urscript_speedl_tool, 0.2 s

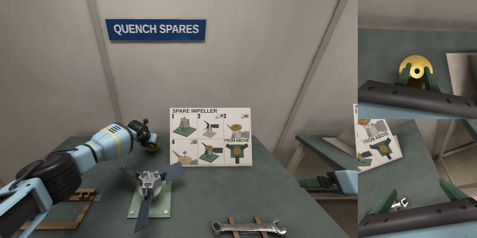R 421 336 240, 7 82 57, 99 0 -12, 110. L -155 478 613, 15 82 55, 97 -1 -25, 33. Base. Head 7 27. Camera 520, 0 45 89, 100 0 0

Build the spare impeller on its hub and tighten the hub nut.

speedl(in_tool([0.000, 0.000, 0.000, 0.00, 0.00, 0.00]), a=5) # right
rq_move(0) # right
speedl(in_tool([0.005, 0.047, -0.179, -0.15, 0.02, 0.05]), a=5) # left
rq_move(255) # left
set_base([0.000, 0.000, 0.00])
set_head([0.00, 0.00])
